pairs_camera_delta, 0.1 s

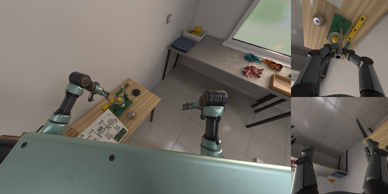R 328 74 638, 15 29 95, -98 -5 17, 126, tips 0 -75 146, 12 74 147, -12 74 147. L -297 -14 708, 13 31 94, -96 -21 20, 8, tips 0 14 145, 12 -10 147, -12 -13 146. Base. Camera 892, 0 -53 -85

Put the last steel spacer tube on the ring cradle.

R: position x=+0 y=+0 z=+0 thumb thumb_x=+0 thumb_y=+0 thumb_z=+0 index index_x=+0 index_y=+0 index_z=+0 middle middle_x=+0 middle_y=+0 middle_z=+0 | L: position x=+0 y=+5 z=+9 grip=-8 thumb thumb_x=+0 thumb_y=-13 thumb_z=-6 index index_x=+0 index_y=+13 index_z=-5 middle middle_x=+0 middle_y=+10 middle_z=-4 | base forward=+0 left=+0 turn_left=+0.0
